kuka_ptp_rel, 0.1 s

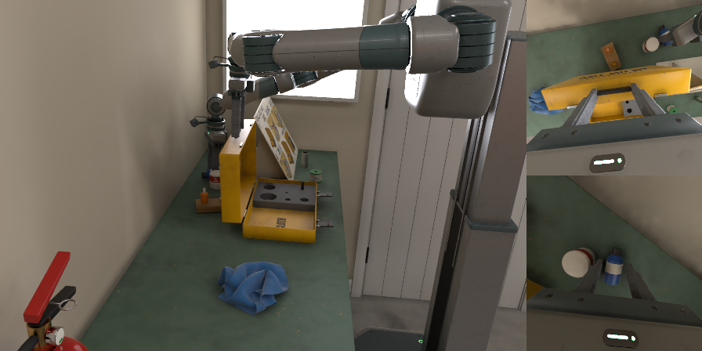R joints 60 25 -76 36 75 -65 -17, 755 -367 36, 6 3 -100, 45 -89 0, 56. L joints 84 -1 -93 76 -96 85 -103, 618 -118 287, 3 0 -100, 1 -100 0, 80. Torso joints 903. Base. Camera 380 1325 738, 10 -92 -38, -99 -12 3

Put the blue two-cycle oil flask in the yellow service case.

R: PTP_REL {A1 0.02, A2 -0.72, A3 0.26, A4 -1.60, A5 0.13, A6 0.24, A7 -0.97}
L: GRIP(69.8)
